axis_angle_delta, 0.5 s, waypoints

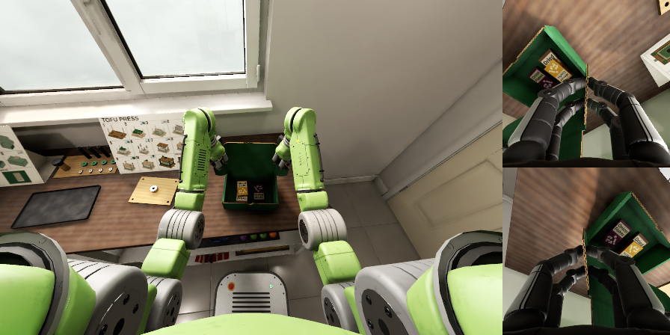R 558 -132 202, 13 6 -99, -64 77 -3, 0, tips 18 -8 146, 18 5 145, -18 8 146, -18 -5 145. L 558 137 203, 13 -7 -99, 65 76 3, 0, tips 19 7 147, 18 -6 146, -18 -7 146, -18 6 145. Base. Head 0 54. Camera 108 0 796, 59 0 -81, 0 -100 0

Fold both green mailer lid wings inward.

right position: -1.6 1.2 -0.4; rotation: 0.10 -0.23 -0.97 20.9; thumb: 0.0 2.2 -1.3; index: 0.0 -2.6 -1.6; middle: 0.0 -3.1 -1.9; ring: 0.0 2.7 -1.7
left position: -1.6 -1.1 -0.4; rotation: -0.10 -0.21 0.97 20.6; thumb: 0.0 -2.4 -1.4; index: 0.0 3.0 -1.9; middle: 0.0 3.2 -2.1; ring: 0.0 -2.7 -1.7
base: 0.0 0.0 0.0
